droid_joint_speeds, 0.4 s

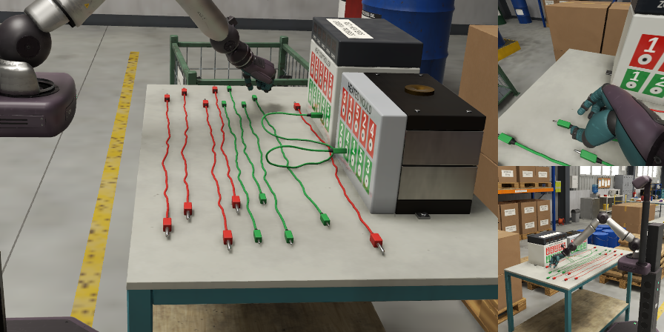R joints -20 53 15 83 12 -3 22, 628 396 51, -1 58 -82, 100 3 0, 12, tips 15 28 124, 15 66 126, 6 44 74, -10 40 66, -21 39 59. Torso joints 680. Base. Camera 357 -1601 574, 12 93 -36, 99 -11 5

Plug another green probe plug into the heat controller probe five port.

[0.00, 0.00, 0.00, -0.01, -0.01, 0.01, -0.01, 0.87, 0.000, 0.000, 0.000, 0.000, 0.000, 0.000, 0.000, 0.000, 0.000, 0.000, 0.000, 0.000, 0.000, 0.000, 0.000, 0.000, 0.000, 0.000, 0.000]
